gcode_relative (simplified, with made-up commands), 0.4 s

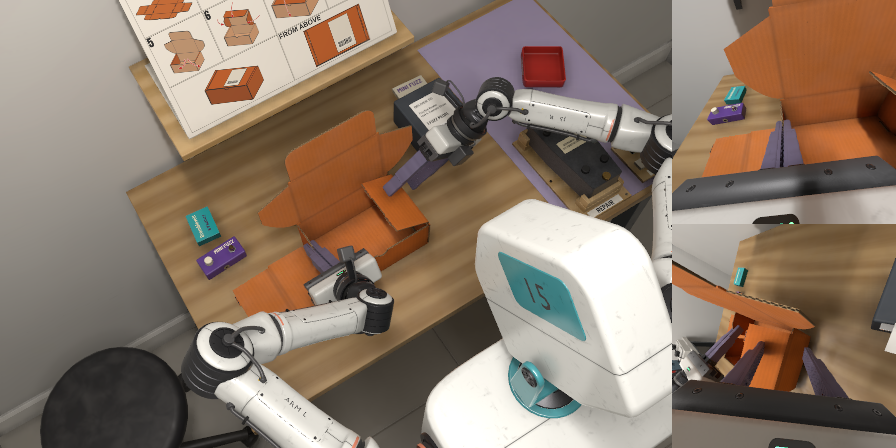R 556 -97 96, 14 64 -76, 15 -77 -62, 72. L 546 117 61, 84 3 -54, 3 -100 -1, 2. Base. Camera -44 313 1341, 43 -18 -89, -51 -86 -7

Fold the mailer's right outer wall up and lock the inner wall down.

T1 G91 G1 X-10.0 Y24.8 Z-14.1 A-14.5 B2.3 C-2.9 S68.8
T2 G91 G1 X0.0 Y0.0 Z0.0 A0.0 B0.0 C0.0 S0.0
